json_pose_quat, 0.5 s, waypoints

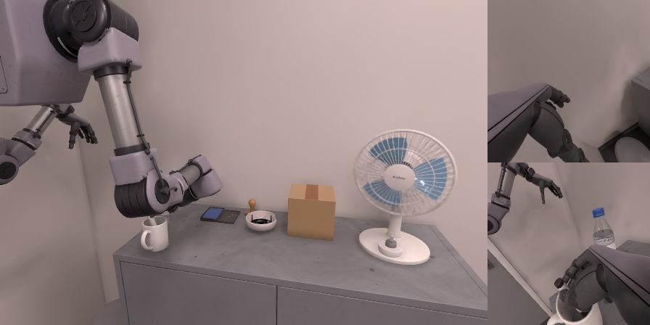R 271 -122 128, -59 57 -57, 70 71 -1, 9, tips 15 34 124, 21 59 125, 5 57 125, -12 43 56, -28 40 51. L 450 300 317, 0 0 -100, -100 0 0, 96, tips 15 12 123, 26 -105 124, 5 -106 125, -16 -106 122, -40 -102 103. Base. Camera -470 -644 516, 93 25 -25, 26 -97 -2
{"right": {"position": [0.271, -0.122, 0.128], "rotation": [0.430, -0.341, -0.818, -0.171], "gripper": 0.009, "thumb": [0.015, 0.034, 0.124], "index": [0.021, 0.059, 0.125], "middle": [0.005, 0.057, 0.125], "ring": [-0.012, 0.043, 0.056], "little": [-0.028, 0.040, 0.051]}, "left": {"position": [0.450, 0.300, 0.317], "rotation": [0.000, -0.707, 0.707, 0.000], "gripper": 0.096, "thumb": [0.015, 0.012, 0.123], "index": [0.026, -0.105, 0.124], "middle": [0.005, -0.106, 0.125], "ring": [-0.016, -0.106, 0.122], "little": [-0.040, -0.102, 0.103]}, "base": [0.000, 0.000, 0.000]}

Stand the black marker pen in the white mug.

{"right": {"position": [0.271, -0.123, 0.128], "gripper": 0.015, "thumb": [0.015, 0.030, 0.124], "index": [0.022, 0.062, 0.126], "middle": [0.005, 0.060, 0.125]}}
